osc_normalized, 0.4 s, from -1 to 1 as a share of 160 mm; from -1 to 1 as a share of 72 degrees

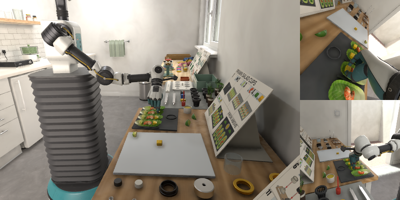R 556 -246 32, 0 0 -100, -19 -98 0, 6, tips 16 33 124, 16 63 125, 7 45 63, -10 42 56, -22 41 51. Base. Camera 510 -1250 434, 0 95 -32, 100 -1 -2

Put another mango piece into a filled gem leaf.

[0.002, -0.001, -0.012, -0.005, -0.002, 0.000, 1.00, -0.004, -0.016, 0.005, -0.004, 0.014, 0.005, 0.000, 0.000, 0.000, 0.000, 0.000, 0.000, 0.000, 0.000, 0.000, 0.000, 0.000, 0.000]
